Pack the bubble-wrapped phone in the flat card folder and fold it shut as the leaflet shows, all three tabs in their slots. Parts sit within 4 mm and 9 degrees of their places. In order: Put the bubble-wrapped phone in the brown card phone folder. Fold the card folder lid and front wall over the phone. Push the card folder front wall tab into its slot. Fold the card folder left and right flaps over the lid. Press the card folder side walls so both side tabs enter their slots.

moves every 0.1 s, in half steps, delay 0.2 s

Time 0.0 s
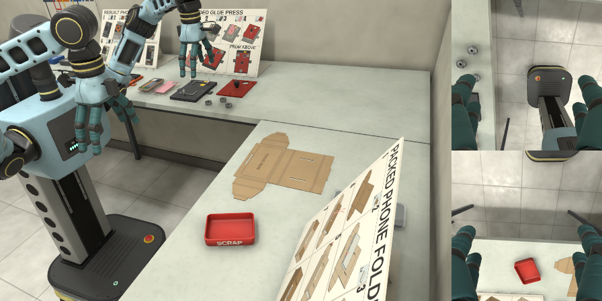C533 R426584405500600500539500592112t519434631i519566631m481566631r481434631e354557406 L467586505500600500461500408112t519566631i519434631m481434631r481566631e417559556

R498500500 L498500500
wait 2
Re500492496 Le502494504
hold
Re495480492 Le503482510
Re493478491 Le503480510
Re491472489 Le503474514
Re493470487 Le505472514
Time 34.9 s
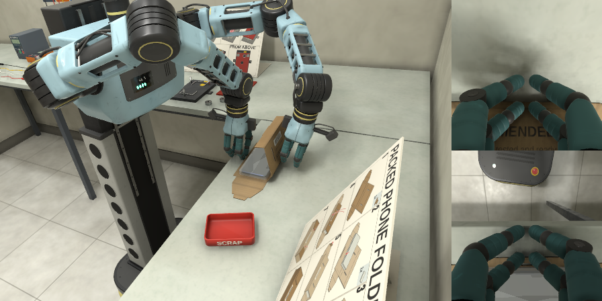C533 R493638456495600503544500590003t519490631i519510631m481510631r481489631e459535408 L531635437479597510456500410004t519510631i519489631m481489631r481510632e529556501

R485428463500448498500m500499500r500501500 L513468493507500517500
R483454437500422500500 L507460493510500521500
R482486419500402500500 L504454496510500523500
R481502413500392502500 L502452496512502523500
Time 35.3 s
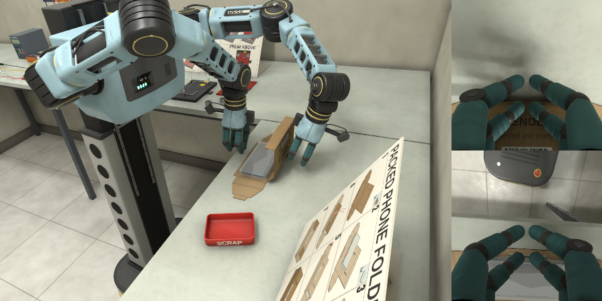C533 R492630453495600502528500596003t519490631i519510631m481510631r481490631e455530401 L535631435470594514456500410004t519510631i519489631m481490631r481510631e527557496

R483502415498390500500 L500450498512502521500
R489500417498390500500 L496448500512500521500
R497496414498390500500e469510438 L490450503510500519500
R503494409498390500500e465510439 L485456507507500517500
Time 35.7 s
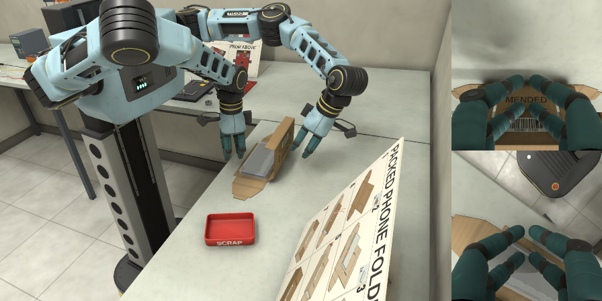C533 R489629438495600499467499594003t519490631i519510631m481510631r481490631e450532389 L535623435458588521456500410004t519510631i519489631m481490631r481510631e525558490

R506514419498402500500e474520450 L479462512507500513500
R505552439500424500500e493538468 L475466514507500511500
R501570466498452500500 L477472512
R499556488498476500500 L485482509502500506500
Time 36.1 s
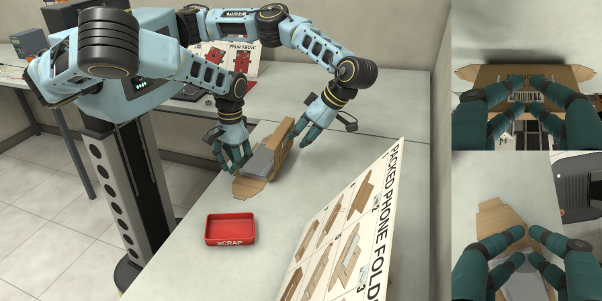C533 R490630424497600496418500558003t519490631i519510631m481510631r481490631e445535380 L533615436449583524456500410004t519510631i519489631m481490631r481510631e524556489

R498530500m500501500
R498510504500498498500
hold
hold
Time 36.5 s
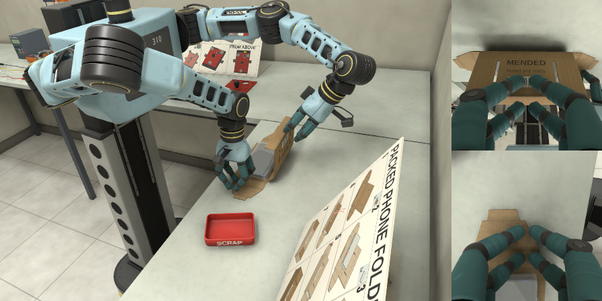C533 R490638421497600495410500544003t519490631i519510631m481509631r481490631e447538380 L530612437447581526456500410004t519510631i519489631m481490631r481510631e525556490

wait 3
L498500502
hold
hold
Rm500502501 L473500514500500498500
L448500526498500494500
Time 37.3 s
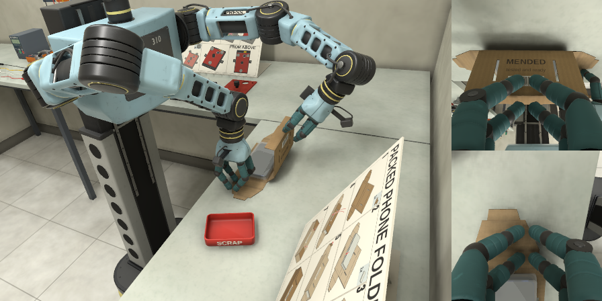C533 R490638421498600496410500544003t519490631i519510631m481509631r481490631e447538380 L530613437447581526456500410004t519510631i519489631m481490631r481510631e525556490

L432500533495500488500
Rr500499501 L433504535493500485500e520468569
L438514531490500479500
L442524529488500475500
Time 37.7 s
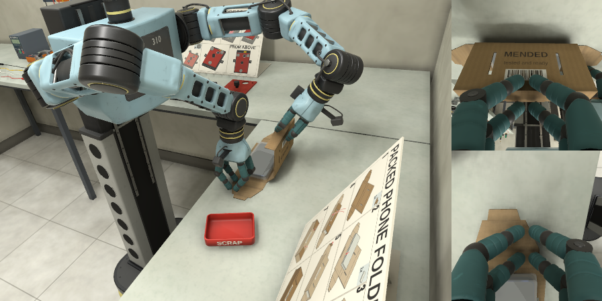C533 R490638421498600496410500544003t519490631i519510631m481510631r481490631e447538380 L523613441451583525456500410004t519510631i519489631m481490631r481510631e528552501

L446530528481500461500
L448532526474500448500
Rm500502502 L452532524469500438500t500500499
L454534524467500436500
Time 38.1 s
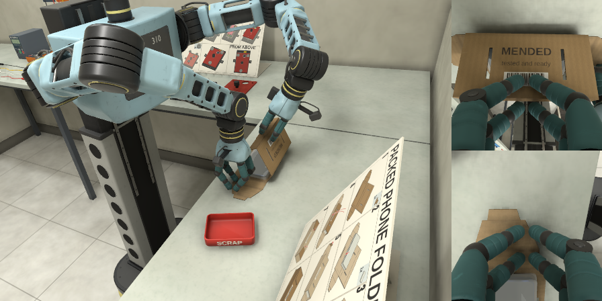C533 R490638421498600496410500544003t519490631i519510631m481510631r481490631e447538380 L514617445467593517456501410004t519510631i519489631m481490631r481510630e530546511

L456536522469500440500e491462517
Rr500499501 L459538519472500446500
Rm500503501 L463536517476500456500i500501500m500501500
Rm500504501 L471534512481500463500t500497499i500506498m500507497r500495498
